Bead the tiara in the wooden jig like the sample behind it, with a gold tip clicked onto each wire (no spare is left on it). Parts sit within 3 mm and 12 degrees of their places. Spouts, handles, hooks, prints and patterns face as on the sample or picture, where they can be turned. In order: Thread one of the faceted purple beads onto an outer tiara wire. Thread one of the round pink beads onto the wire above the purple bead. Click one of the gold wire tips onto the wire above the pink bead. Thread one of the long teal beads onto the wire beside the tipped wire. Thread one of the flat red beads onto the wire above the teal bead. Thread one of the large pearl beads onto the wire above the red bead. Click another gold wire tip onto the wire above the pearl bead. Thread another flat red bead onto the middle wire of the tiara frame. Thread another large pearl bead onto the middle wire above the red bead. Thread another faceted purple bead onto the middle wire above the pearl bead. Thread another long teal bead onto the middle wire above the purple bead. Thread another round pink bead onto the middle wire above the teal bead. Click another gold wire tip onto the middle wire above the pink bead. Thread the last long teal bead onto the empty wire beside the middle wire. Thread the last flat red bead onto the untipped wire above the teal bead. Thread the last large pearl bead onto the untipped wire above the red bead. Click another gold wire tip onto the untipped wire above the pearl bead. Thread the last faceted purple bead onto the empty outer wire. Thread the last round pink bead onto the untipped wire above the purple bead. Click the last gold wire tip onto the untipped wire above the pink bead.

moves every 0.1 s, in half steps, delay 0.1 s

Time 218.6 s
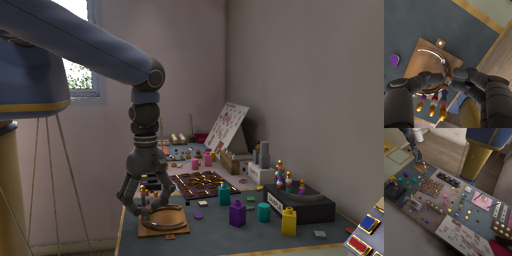C509 R465583433501600500417500444016t500480659i515518660m485518660e389451372

R498424503500504500500
R501408514500510500500
R503408530499516502500
R513438561499524502500
R522474592501530503500
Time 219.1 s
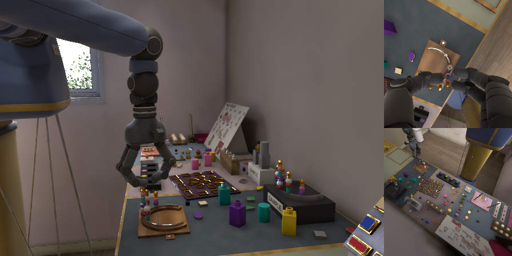C509 R466563437501600500413501452016t500480659i515518660m485518660e388450372

R527500604501532503500
R525508606500532500500
R521510606500534500500
R521508606503534499500
R521508606503532499500
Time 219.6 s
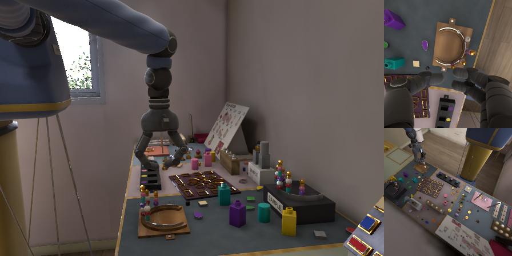C509 R473564465500600500402500481016t500480659i515518660m485518660e416446383

R524510605503532499500
R524512605502534501500
R522510604502534501500
R523510607501532498500
R522508604501532498500
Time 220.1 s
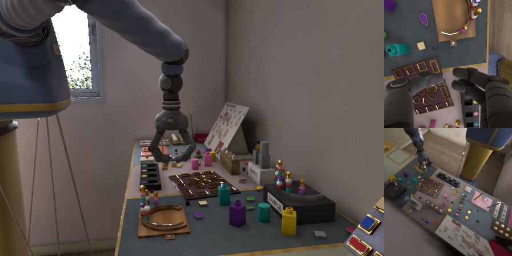C509 R479567493499600501401499512016t500480659i515518660m485518660e443448402

R522510604502532501500
R522510604503532499500
R523510607501534498500
R522510604500534500500
R524510605502532501500
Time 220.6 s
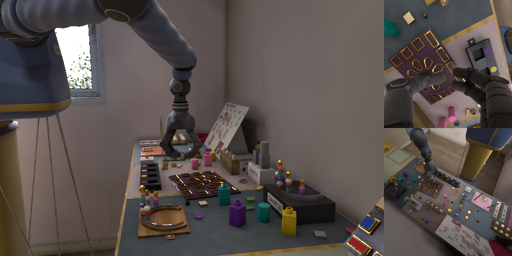C509 R486571521500600501409499542016t500480659i515518660m485518660e463452425

R522510604503532499500e568454601
R522508604501532498500e563452602
R524506605501534498500e553490599
R519514605502534501500e541524587
R523510602503532499500e537520587
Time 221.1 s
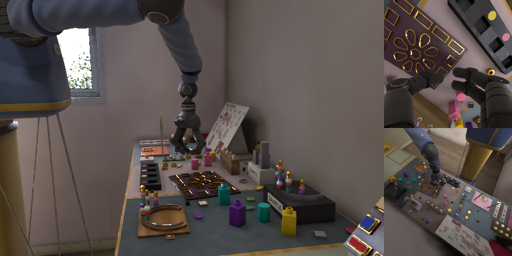C509 R492575549499600502426498568016t500480659i515518660m485518660e479449453

R522512599503532499500
R520518596500532500500
R519522593500532500500
R516530586503532499500
R514542571503530499500
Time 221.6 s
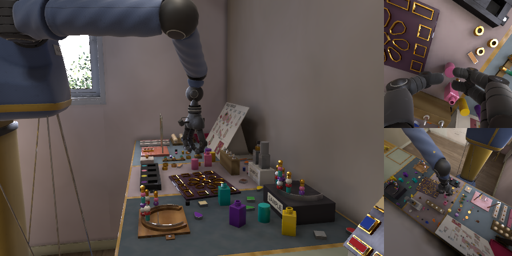C509 R498580576499600502450497587016t500480659i515518660m485518660e486456477

R511548553501526498500e508540553
R505544531501518498500e503534534
R502530513501510498500e499526513
R498516503e499514502
hold
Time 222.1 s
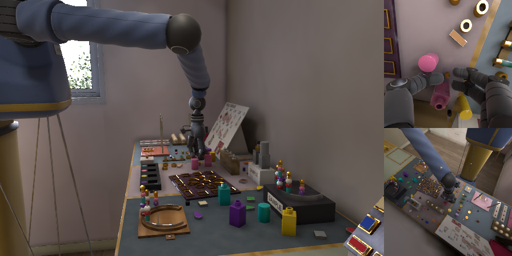C509 R500591585499600503467497594016t500480659i515518660m485518660e487464486

hold
hold
hold
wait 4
R498498499
hold
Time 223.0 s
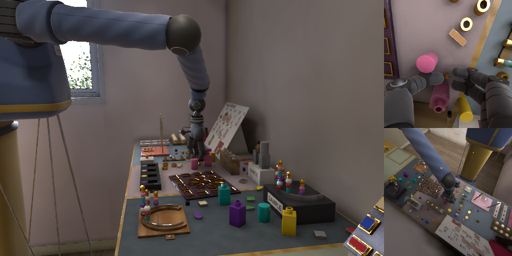C509 R500592585499600503466497594016t500480659i515518660m485518660e487463485

R497498501
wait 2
R501504503
R503512502
R502518501
R497520501
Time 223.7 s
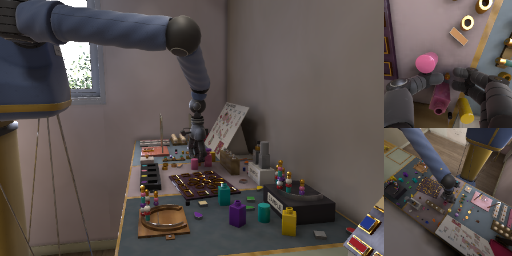C509 R501594585499600503466497594016t500480659i515518660m485518660e487465486

R497518501
R497512501
hold
hold
R499498502t500505500i500496500m500496500
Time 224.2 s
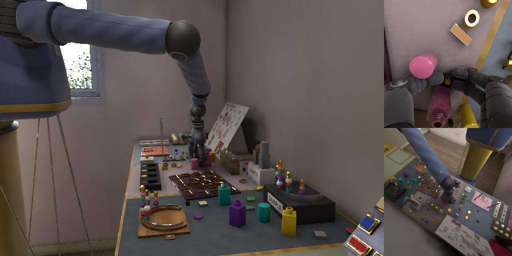C509 R501598585499600503466497594016t500480659i515518660m485518660e487467486

Rt500506500i500495500m500495500
Ri500495500m500495500
Rt500504500i500495500m500495500
Rt500498500i500495500m500500499
Ri500495500
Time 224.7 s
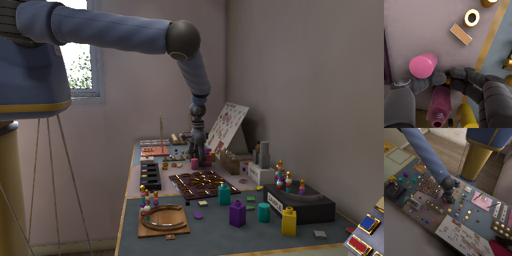C509 R501598585499600503466497594006t500485659i515512660m485514661e487467486

Rt500500499i500500499m500499499
Rt500503499i500500499m500497500
Rt500505498i500499498m500495499
Rt500505497i500497498m500495498
hold
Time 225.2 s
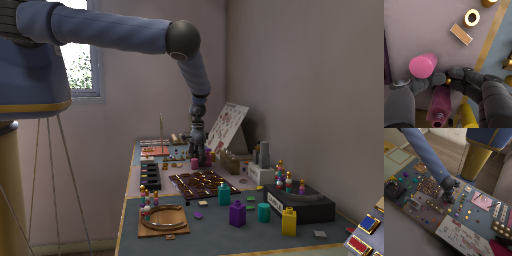C509 R501598585499600503466497594004t500485658i515510659m485514660e487467486

Rm500495498
Rt500503499i500499500
hold
hold
R497486501
